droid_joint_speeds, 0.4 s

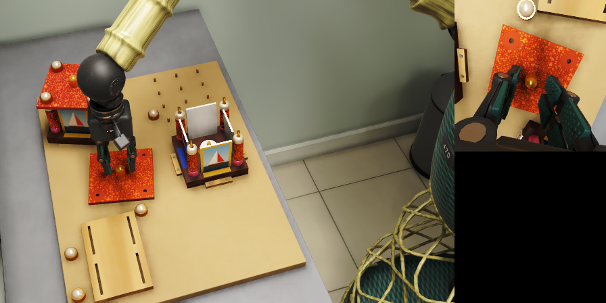R joints 118 27 44 90 -61 -62 -48, 826 -154 81, -1 0 -100, 100 4 -1, 38. Torso joints 596. Camera 691 693 1077, -7 -64 -76, -99 11 0

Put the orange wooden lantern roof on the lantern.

[-0.07, -0.03, -0.05, -0.01, -0.03, 0.10, 0.01, 0.66, 0.000]
